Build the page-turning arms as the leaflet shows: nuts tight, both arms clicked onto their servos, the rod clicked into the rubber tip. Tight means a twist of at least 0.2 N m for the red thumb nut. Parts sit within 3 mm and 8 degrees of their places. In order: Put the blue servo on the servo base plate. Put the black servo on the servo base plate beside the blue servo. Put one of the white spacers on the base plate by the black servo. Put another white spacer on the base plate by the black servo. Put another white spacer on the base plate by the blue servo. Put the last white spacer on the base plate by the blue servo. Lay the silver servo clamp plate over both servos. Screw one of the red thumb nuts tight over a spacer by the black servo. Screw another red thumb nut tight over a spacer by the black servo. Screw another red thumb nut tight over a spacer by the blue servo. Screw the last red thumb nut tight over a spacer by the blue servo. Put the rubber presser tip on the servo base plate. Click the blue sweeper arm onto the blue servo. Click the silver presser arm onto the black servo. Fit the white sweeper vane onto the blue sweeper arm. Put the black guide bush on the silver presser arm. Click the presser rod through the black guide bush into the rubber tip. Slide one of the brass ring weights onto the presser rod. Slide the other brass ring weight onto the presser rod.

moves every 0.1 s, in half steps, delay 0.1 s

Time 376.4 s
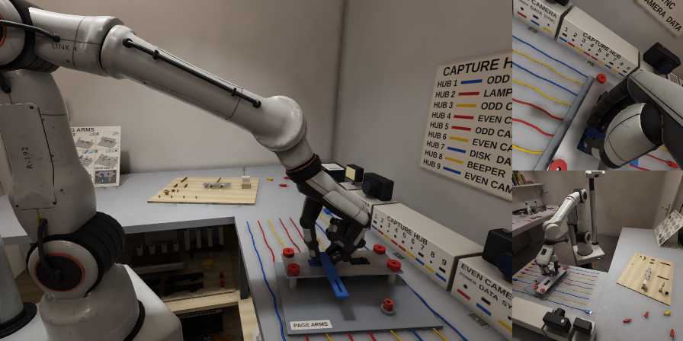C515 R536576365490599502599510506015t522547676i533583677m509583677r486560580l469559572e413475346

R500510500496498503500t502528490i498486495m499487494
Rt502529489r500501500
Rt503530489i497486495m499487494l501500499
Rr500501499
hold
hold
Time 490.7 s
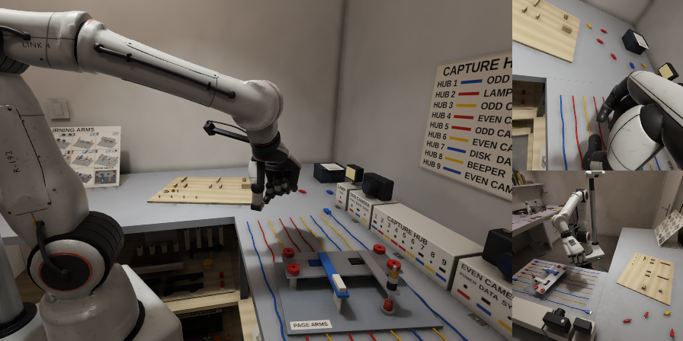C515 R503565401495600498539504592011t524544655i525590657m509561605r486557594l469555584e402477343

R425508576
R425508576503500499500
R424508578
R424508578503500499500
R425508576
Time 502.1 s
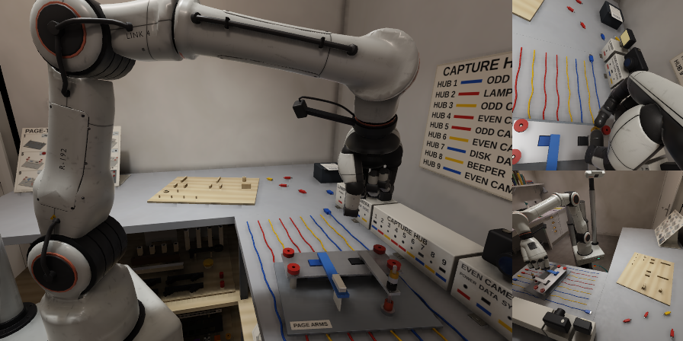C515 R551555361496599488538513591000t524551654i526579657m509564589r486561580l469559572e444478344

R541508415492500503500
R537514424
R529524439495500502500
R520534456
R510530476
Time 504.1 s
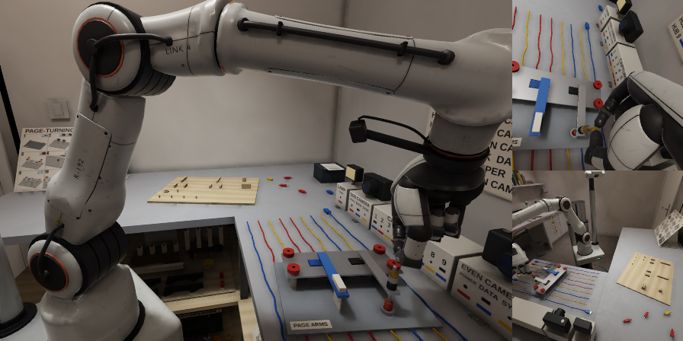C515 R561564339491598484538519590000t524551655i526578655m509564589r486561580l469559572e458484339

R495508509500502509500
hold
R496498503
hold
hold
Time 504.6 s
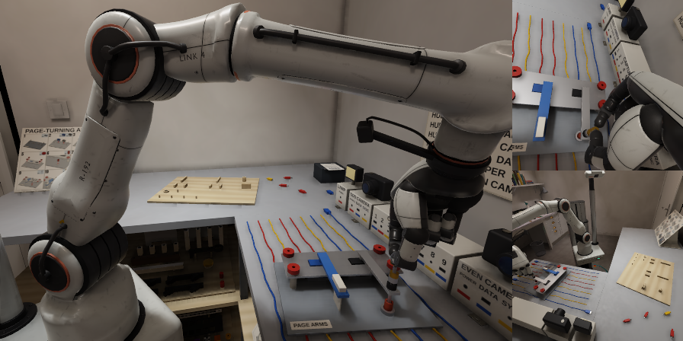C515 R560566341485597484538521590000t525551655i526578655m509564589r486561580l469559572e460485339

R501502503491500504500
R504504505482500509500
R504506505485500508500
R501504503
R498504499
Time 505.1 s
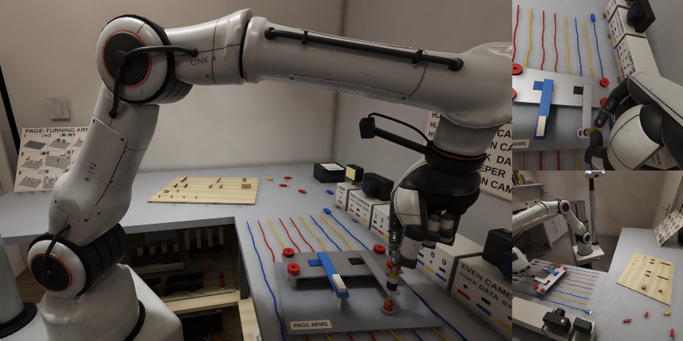C515 R561567341481595475537530588000t525551655i526578655m509564589r486561580l469559572e463486340

R500504500
R498506499
R497508501
hold
hold
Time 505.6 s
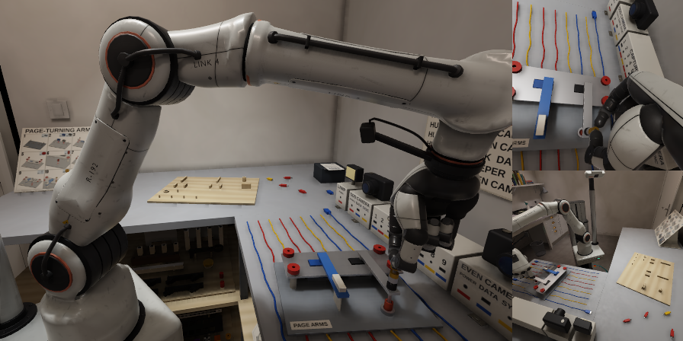C515 R561569341480595475537531588000t525551655i526578655m509564589r486561580l469559572e464487341

hold
R498506499
R498512499
hold
R497500501
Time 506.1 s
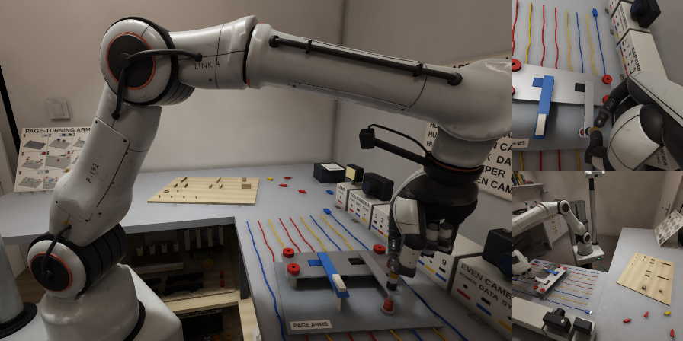C515 R561570341480595475537531588000t525551655i526578655m509564589r486561580l469559572e464487340

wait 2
Rt501505497i501496498
Rt500502499i500499499
Rt500499500i500501500
Rt500498500i500502500
Rt500497500i500502500
Rt500497500i499503500
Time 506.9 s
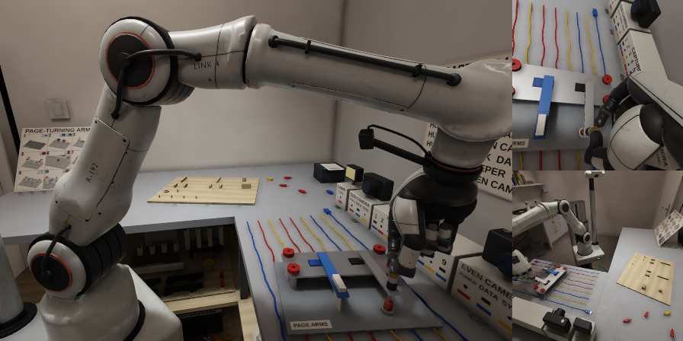C515 R561571341481595475537531588000t525550655i526579655m509564589r486561580l469559572e464487340

Rt500494500i499508501m500498506r500497504l500499502
Ri499508501m500497510r500497509l501497507
Rm500498511r500497509l500498505
Rm499500508r500499503l501497505
Rt500500499m499501505r500500503l501498504
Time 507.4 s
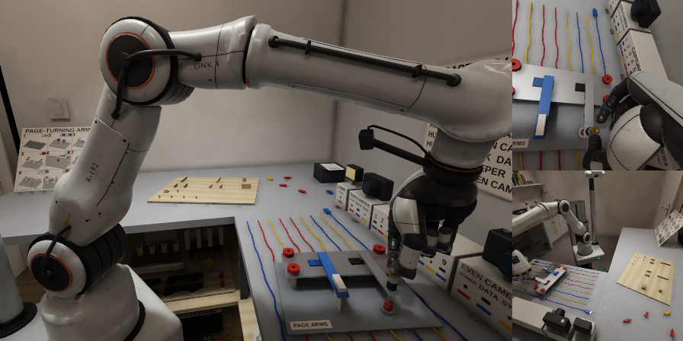C515 R561571341481595475537531588011t524543655i525589656m509561601r486557589l469557578e464487340

Rr500501505l501498504
Rt500501500m500500502l501500503
hold
Rl500501502
hold
Rm500501501
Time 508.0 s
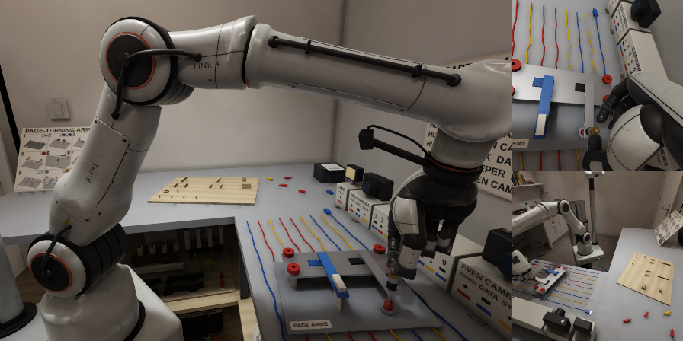C515 R561571341481595475537531588010t524544655i525589656m509561605r486558593l470555584e464487340

R498494499t500497500i499503500
R498478499t499491500i498509500
R499458502t499489501i499510500
R497444501503500499500i499507500
R498436499504500497500t500497500
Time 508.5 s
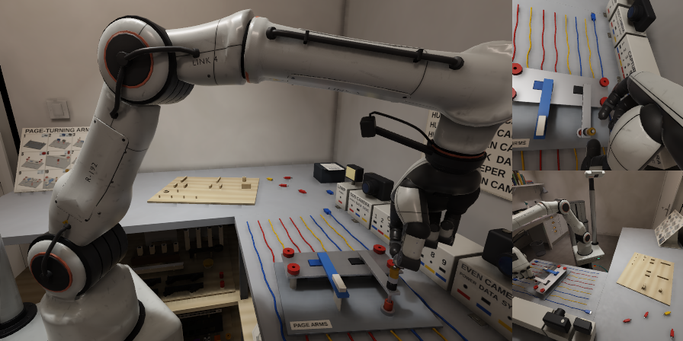C515 R561563341481595476537530588027t523533656i524600656m509562606r486558594l470555585e463486340

R496426498506500496500t500500499
R496418498510500494500
R496412498512498490500
R496408498514498489500
R495404497517500489500
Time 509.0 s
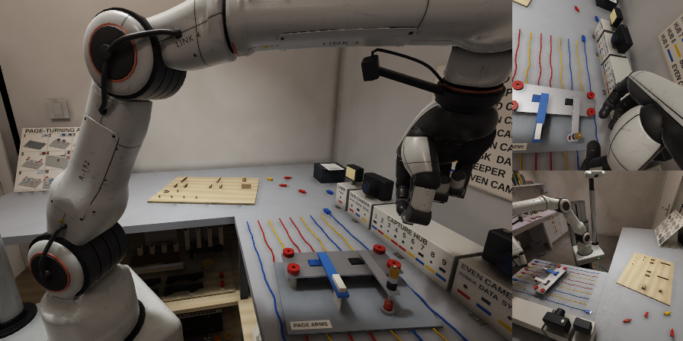C515 R561543341488598483538520590027t523533655i523601657m509562606r486558594l470555585e460485339

R496402495518500487500
R496400495518500487500
R495406497517500489500
R496444498511500492500
R498482499
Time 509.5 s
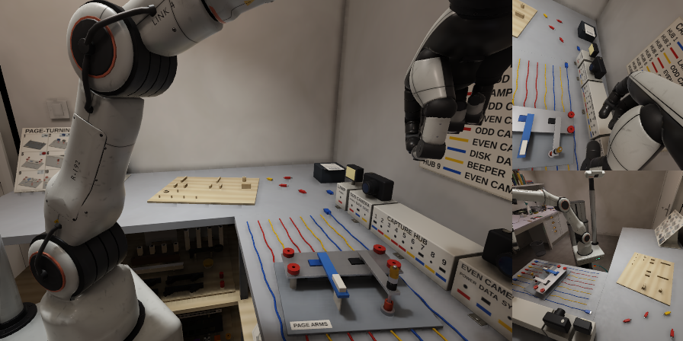C515 R560517341501600500539500592027t523533655i523601657m509562606r486558594l470555585e457484336

hold
hold
hold
R497498501
hold
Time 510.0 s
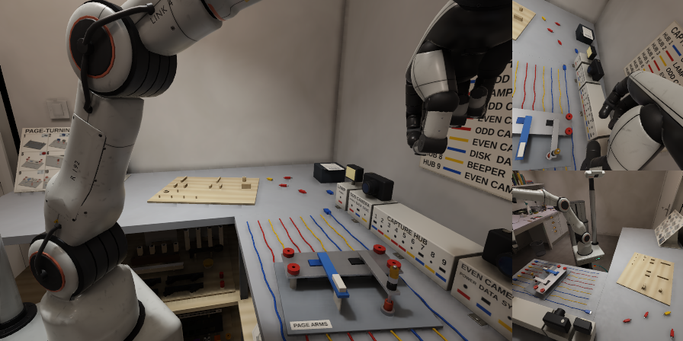C515 R561517341500600500539500592027t523533655i523601657m509562606r486558594l470555585e457484336

hold
hold
hold
hold
hold
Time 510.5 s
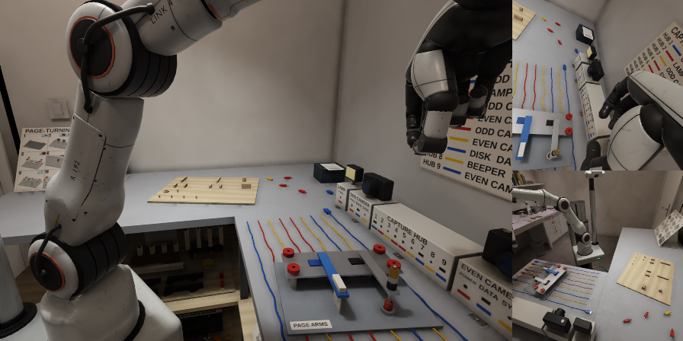C515 R561517341500600500539500592027t523533655i523601657m509562606r486558594l470555585e457484336

done
